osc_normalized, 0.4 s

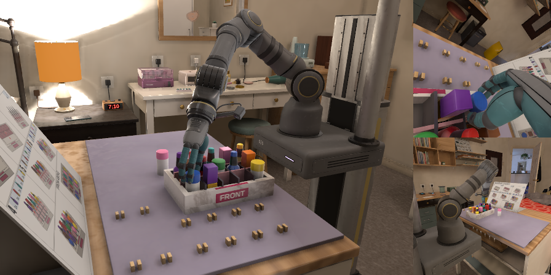R 533 247 84, 7 4 -100, 68 73 8, 38, tips 12 21 105, 18 71 106, 3 71 107. Base. Camera 767 843 377, -38 -87 -32, -92 39 2

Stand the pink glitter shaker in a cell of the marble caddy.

[0.001, 0.005, 0.081, 0.000, 0.000, 0.000, 0.07, 0.000, 0.000, 0.000, 0.000, -0.009, 0.001, 0.001, -0.007, -0.008, 0.000, 0.000, 0.000]
